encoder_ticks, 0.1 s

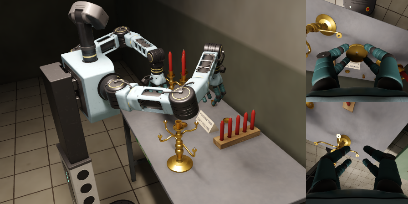R joints 99 66 -82 102 97 -104 111, 462 -322 1141, 0 0 -100, 27 -96 0, 29, tips 19 -22 131, 19 22 131, -19 22 131, -19 -22 131. L joints 99 17 -96 107 97 -85 5, 371 -14 1052, 0 1 -100, -10 100 1, 32, tips 19 23 130, 19 -25 131, -19 -25 131, -19 24 131. Torso joints 771. Base. Camera -322 -1250 1828, 41 77 -50, 86 -50 -7
3170,2797,1111,3204,3147,863,3312,29,19,-22,131,19,22,131,-19,22,131,-19,-22,131,3176,2236,958,3266,3156,1080,2109,32,19,23,130,19,-25,131,-19,-25,131,-19,24,131,771,0,0,2048

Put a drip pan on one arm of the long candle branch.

3169,2797,1111,3205,3147,864,3312,29,18,-23,131,19,22,131,-19,23,131,-19,-23,131,3166,2095,961,3157,3156,1090,2141,17,19,12,127,19,-6,125,-19,-5,124,-19,4,124,771,0,0,2048
